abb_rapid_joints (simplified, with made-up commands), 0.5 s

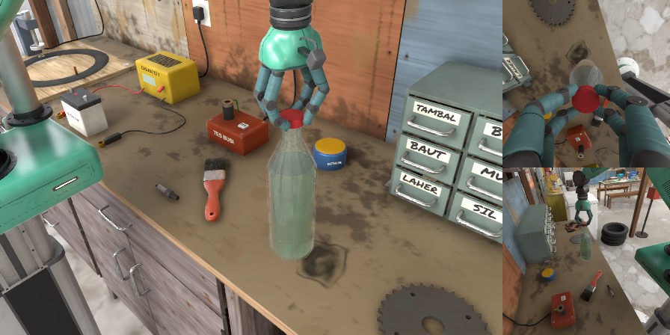R joints -46 35 79 0 65 160, 436 395 308, 0 0 -100, -41 -91 0, 22, tips 19 -19 146, 18 19 146, -18 17 145, -18 -18 145. Torso joints 928. Camera 817 -86 643, -58 57 -58, 73 68 -6
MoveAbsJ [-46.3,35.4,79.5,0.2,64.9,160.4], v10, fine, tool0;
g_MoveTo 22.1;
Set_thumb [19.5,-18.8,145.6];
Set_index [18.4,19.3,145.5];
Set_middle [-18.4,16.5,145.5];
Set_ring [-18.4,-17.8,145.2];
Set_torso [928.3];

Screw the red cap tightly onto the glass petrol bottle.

MoveAbsJ [-46.2,35.4,79.4,0.2,65.0,160.4], v10, fine, tool0;
g_MoveTo 7.1;
Set_thumb [18.1,-0.4,137.9];
Set_index [18.4,-7.5,133.7];
Set_middle [-18.4,-7.9,133.8];
Set_ring [-18.4,6.5,133.6];
